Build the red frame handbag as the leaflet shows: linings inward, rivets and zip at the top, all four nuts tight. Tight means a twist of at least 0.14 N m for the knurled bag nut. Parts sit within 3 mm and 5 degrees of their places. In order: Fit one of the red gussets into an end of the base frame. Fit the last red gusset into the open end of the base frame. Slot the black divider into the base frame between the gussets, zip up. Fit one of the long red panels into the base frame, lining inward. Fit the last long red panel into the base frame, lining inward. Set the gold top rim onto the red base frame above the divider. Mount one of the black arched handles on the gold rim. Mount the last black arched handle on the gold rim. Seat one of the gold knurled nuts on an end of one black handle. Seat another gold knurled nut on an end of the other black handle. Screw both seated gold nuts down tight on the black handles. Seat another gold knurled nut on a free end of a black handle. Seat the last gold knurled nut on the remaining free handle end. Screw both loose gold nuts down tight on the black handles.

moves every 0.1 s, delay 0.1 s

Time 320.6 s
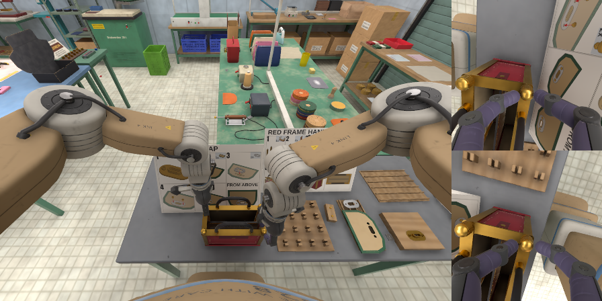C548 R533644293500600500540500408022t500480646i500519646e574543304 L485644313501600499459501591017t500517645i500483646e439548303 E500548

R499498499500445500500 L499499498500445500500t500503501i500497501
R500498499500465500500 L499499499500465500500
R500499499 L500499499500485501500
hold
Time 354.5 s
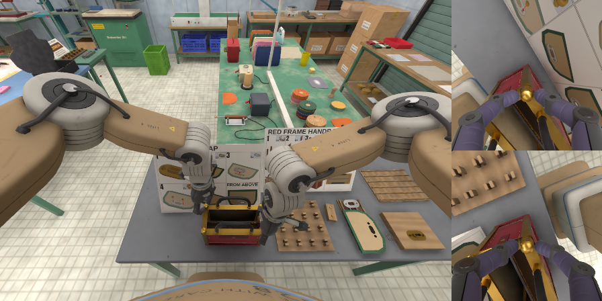C548 R533645293500600500460500408021t500481645i500519646e577548303 L485644314499600500549500587022t500519646i500481646e443541303 E500548

Rt500499500i500502500 Lt500502500
Rt500499500
hold
Rt500499501i500501500 Li500500501
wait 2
R500490499 L499490499
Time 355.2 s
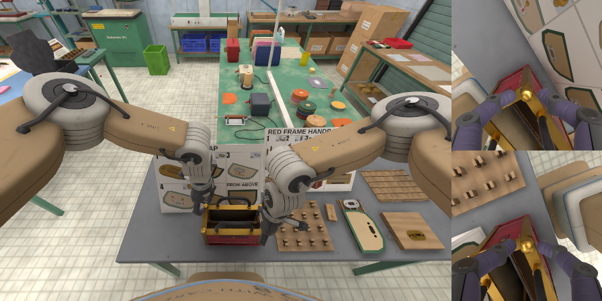C548 R533645293500600500460500408025t500479646i500521647e577548303 L485644314499600500549500587026t500521646i500479647e443541303 E500548

R500480499 L499480499
R500470498 L499469499
R503464498e503466500 L497463498e494472499
R512464499e511460498 L488463498
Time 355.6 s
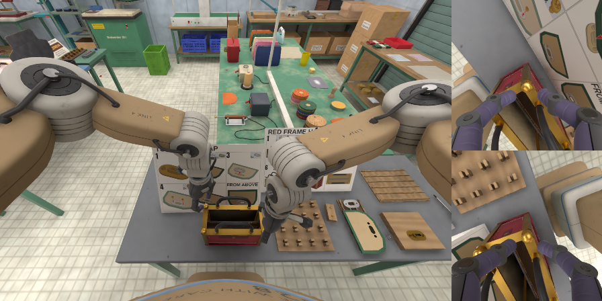C548 R533634293500600501460501408025t500479646i500521647e578540303 L484633314500600500549500587026t500521646i500479647e441533303 E500548

R523467499e522466494 L477468499
R534475499 L465476499
R542482499 L457482499
R543487499 L456486499
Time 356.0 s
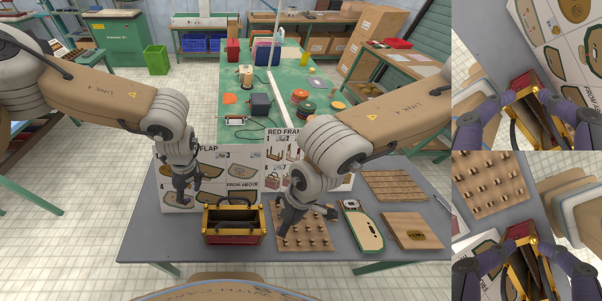C548 R546624293499600501460501408025t500479646i500521647e592529300 L471623314500600501549500587026t500521646i500479647e427524302 E500548

R540488498 L460488499
R531490498 L468490499
R521493499 L478493498
R511496499 L488496499
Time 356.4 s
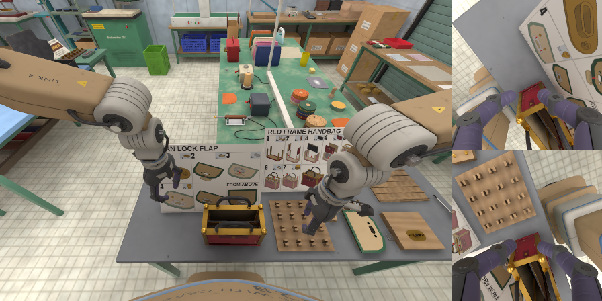C548 R559620293499600501460500408025t500479646i500521647e607526294 L458619314500600500549500587026t500521646i500479647e414521299 E500548

hold
hold
hold
hold
